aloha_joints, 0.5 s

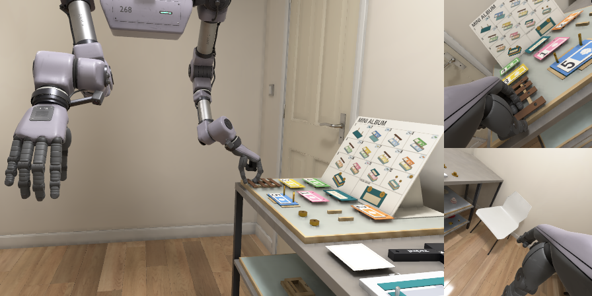R joints 21 -12 73 -14 -58 4, 606 -172 991, 0 0 -100, 100 0 0, 96, tips 15 -12 123, 26 105 124, 5 106 125, -16 106 122, -40 102 103. L joints -49 0 93 -51 -55 123, 41 374 841, 0 4 -100, -1 -100 -4, 21, tips 15 -29 125, 22 -65 125, 5 -64 125, -11 -40 67, -27 -37 60. Torso joints 749. Base. Camera 1258 -31 1154, -96 23 -15, 23 97 3
[-0.860, -0.003, 1.616, -0.886, -0.968, 2.155, 0.21, 0.015, -0.029, 0.125, 0.022, -0.065, 0.125, 0.005, -0.064, 0.125, -0.011, -0.040, 0.067, -0.027, -0.037, 0.060, 0.368, -0.215, 1.278, -0.245, -1.008, 0.073, 1.00, 0.015, -0.012, 0.123, 0.026, 0.105, 0.124, 0.005, 0.106, 0.125, -0.016, 0.106, 0.122, -0.040, 0.102, 0.103, 0.749, 0.000, 0.000, 0.000]

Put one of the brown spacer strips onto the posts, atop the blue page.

[-0.850, 0.007, 1.595, -0.882, -0.961, 2.167, 0.22, 0.015, -0.029, 0.125, 0.022, -0.065, 0.125, 0.005, -0.063, 0.125, -0.011, -0.040, 0.067, -0.027, -0.037, 0.060, 0.368, -0.214, 1.279, -0.244, -1.008, 0.073, 1.00, 0.015, -0.012, 0.123, 0.026, 0.105, 0.124, 0.005, 0.106, 0.125, -0.016, 0.106, 0.122, -0.040, 0.102, 0.103, 0.749, 0.000, 0.000, 0.000]
